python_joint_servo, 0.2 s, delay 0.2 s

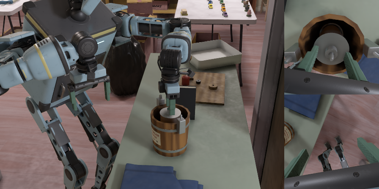R joints 133 50 -82 116 -74 102 -94, 440 -220 307, 0 0 -100, -31 -95 0, 110. L joints 123 20 -92 84 -88 89 -66, 555 70 190, 1 0 -100, 76 -65 1, 58. Torso joints 364. Base. Camera 1276 -840 902, -60 63 -49, 73 68 -3
right.servo_j([2.325, 0.868, -1.435, 2.017, -1.296, 1.781, -1.639])
right.gripper.move(0.110)
left.servo_j([2.145, 0.343, -1.602, 1.473, -1.529, 1.555, -1.147])
left.gripper.move(0.058)
torso.move(0.364)
base.move(0.000, 0.000, 0.000)

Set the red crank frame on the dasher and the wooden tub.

right.servo_j([2.325, 0.866, -1.436, 2.016, -1.296, 1.781, -1.638])
left.servo_j([2.222, 0.415, -1.551, 1.548, -1.461, 1.641, -1.052])
